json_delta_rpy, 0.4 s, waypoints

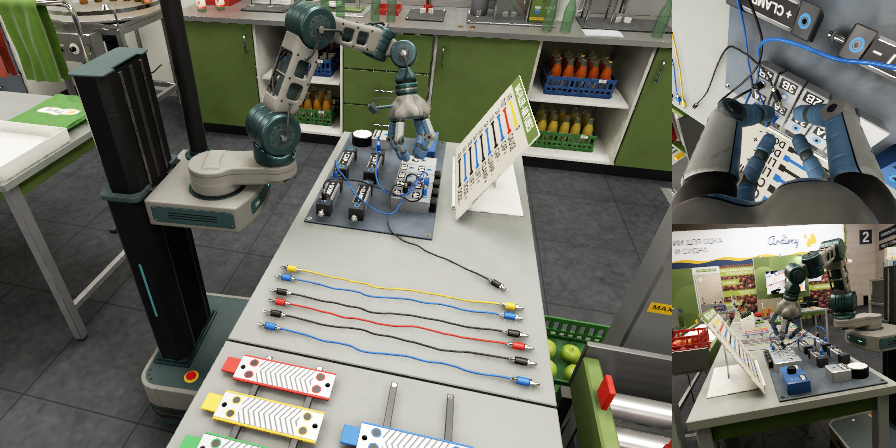R 580 143 978, 17 -34 -92, 47 85 -23, 40, tips 0 -30 157, 30 0 157, 0 30 157, -30 0 157. Base. Camera 572 -1043 1584, -14 80 -59, 99 17 -1

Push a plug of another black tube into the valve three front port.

{"arm": {"position": {"x": -0.3, "y": -12.2, "z": -0.4}, "rotation": {"roll": 8.1, "pitch": 1.8, "yaw": -14.8}, "grip": 0.30, "thumb": {"thumb_x": 0.0, "thumb_y": -4.4, "thumb_z": 0.0}, "index": {"index_x": 4.4, "index_y": 0.0, "index_z": 0.0}, "middle": {"middle_x": 0.0, "middle_y": 4.6, "middle_z": 0.0}, "ring": {"ring_x": -4.6, "ring_y": 0.0, "ring_z": 0.0}}, "base": {"forward": 0.1, "left": 0.0, "turn_left": 0.0}}
